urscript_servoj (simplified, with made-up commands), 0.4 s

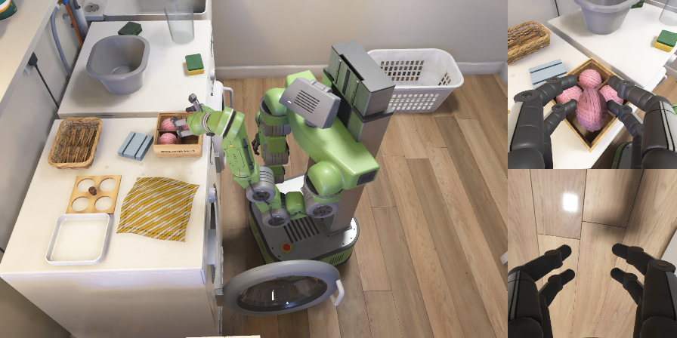R joints 104 -11 5 115 128 137 34, 9 -482 209, 0 -3 -100, 99 -17 0, 50, tips 18 -33 146, 18 33 147, -18 33 147, -18 -33 146. L joints -17 68 81 22 109 -154 147, 457 -86 988, 36 -77 -53, -91 -42 0, 38, tips 18 27 147, 18 -27 146, -18 -27 146, -18 27 147. Torso joints 143. Base. Camera 584 843 1914, -22 -57 -79, -93 36 0
right: servoj([1.8192, -0.1973, 0.0919, 2.0146, 2.2367, 2.3990, 0.5863])
right: rq_move(153)
right: set_thumb([0.018, -0.033, 0.146])
right: set_index([0.018, 0.033, 0.147])
right: set_middle([-0.018, 0.033, 0.147])
right: set_ring([-0.018, -0.033, 0.146])
left: servoj([-0.3019, 1.1820, 1.4100, 0.3790, 1.9026, -2.6848, 2.5625])
left: rq_move(179)
left: set_thumb([0.018, 0.027, 0.147])
left: set_index([0.018, -0.027, 0.146])
left: set_middle([-0.018, -0.027, 0.146])
left: set_ring([-0.018, 0.027, 0.147])
set_torso([0.143])
set_base([0.000, 0.000, 0.0000])

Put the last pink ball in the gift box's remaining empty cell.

right: servoj([1.8189, -0.1942, 0.0949, 2.0329, 2.2026, 2.4453, 0.5528])
right: set_thumb([0.018, -0.034, 0.146])
right: set_ring([-0.018, -0.034, 0.147])
left: servoj([-0.3002, 1.1737, 1.4124, 0.3852, 1.8954, -2.6786, 2.5558])
left: rq_move(177)
left: set_middle([-0.018, -0.015, 0.144])
left: set_ring([-0.018, 0.017, 0.144])
set_torso([0.136])
set_base([0.000, 0.000, -0.0001])
